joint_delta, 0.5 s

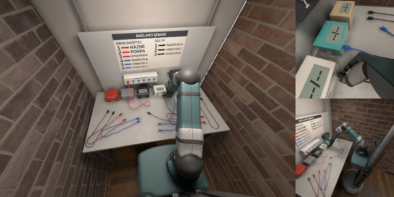R joints 11 51 97 8 104, 677 -86 46, 55 49 -67, -7 -78 -63, 0, tips 14 37 124, 16 59 126, 7 46 63. Torso joints 724. Base. Head -7 50. Camera 16 163 811, 64 -8 -77, -12 -99 0

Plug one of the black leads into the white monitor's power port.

R493512466521487499t508538479i508460476m500500500 B500500500
